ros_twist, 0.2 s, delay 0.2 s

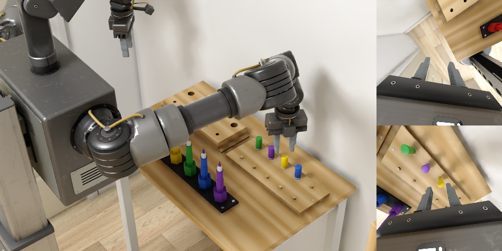R 623 -223 90, 0 0 -100, 88 -48 0, 34. L 451 336 231, 1 0 -100, -68 -73 0, 45. Base. Camera -373 -1194 1316, 44 64 -64, 80 -59 -5

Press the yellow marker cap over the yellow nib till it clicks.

right_twist: {linear: {x: -0.001, y: -0.002, z: -0.003}, angular: {x: 0.00, y: 0.00, z: 0.00}}
right_gripper: {position: 0.034}
left_twist: {linear: {x: 0.000, y: 0.000, z: 0.000}, angular: {x: 0.00, y: 0.00, z: 0.00}}
left_gripper: {position: 0.045}
cmd_vel: {linear: {x: 0.000, y: 0.000}, angular: {z: 0.00}}
